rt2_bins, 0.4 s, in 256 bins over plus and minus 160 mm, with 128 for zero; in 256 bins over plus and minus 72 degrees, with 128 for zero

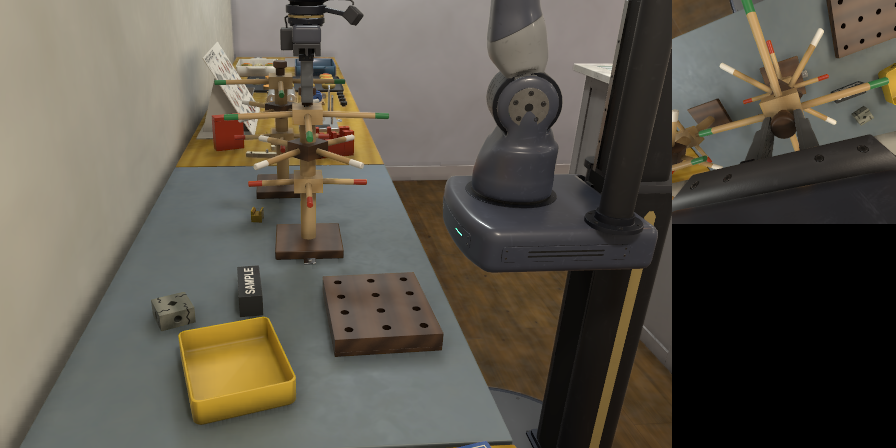R 436 -69 1104, 0 0 -100, 1 100 0, 29. Base. Camera 462 1009 1323, -7 -91 -40, -100 7 1

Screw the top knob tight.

0 128 128 128 128 128 47 255 128 128 128
